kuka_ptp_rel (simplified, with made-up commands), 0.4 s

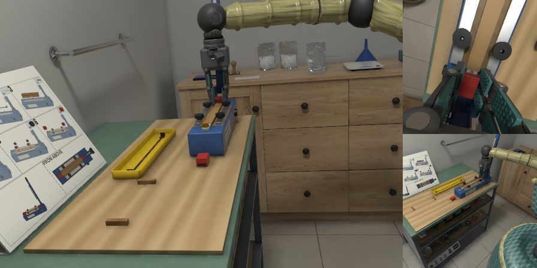R joints 113 45 73 87 106 91 -66, 828 -289 100, 0 0 -100, 97 26 0, 25. Torso joints 422. Base. Camera 331 887 353, 42 -87 -28, -91 -41 -10

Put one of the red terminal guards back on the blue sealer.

PTP_REL {A1 -0.13, A2 0.00, A3 -0.03, A4 -0.04, A5 -0.05, A6 -0.15, A7 -0.10}
GRIP(36.4)
